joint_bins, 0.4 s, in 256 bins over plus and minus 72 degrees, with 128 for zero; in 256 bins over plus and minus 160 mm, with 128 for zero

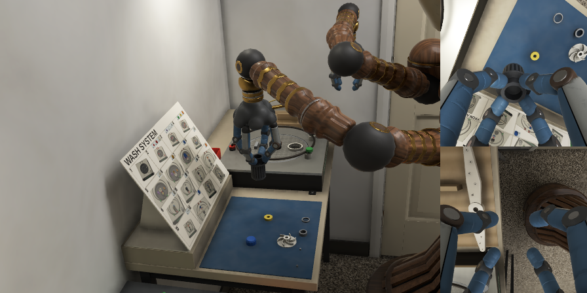R joints -44 113 56 135 51 95 -49, 361 -391 1048, 0 0 -100, -63 78 0, 68, tips 0 -43 179, 44 1 178, 0 44 179, -44 0 179. L joints 50 107 -72 96 110 -104 30, 666 260 1052, 0 -1 -100, -94 35 0, 30, tips 0 25 178, 25 0 178, 0 -25 178, -25 0 178. Torso joints 97. Camera 507 1494 1679, 19 -88 -43, -98 -17 -10

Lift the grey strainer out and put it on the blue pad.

128 128 128 128 128 128 128 89 128 128 128 128 128 128 128 128 128 128 128 128 136 127 124 112 123 127 102 20 128 128 128 128 128 128 128 128 128 128 128 128 128
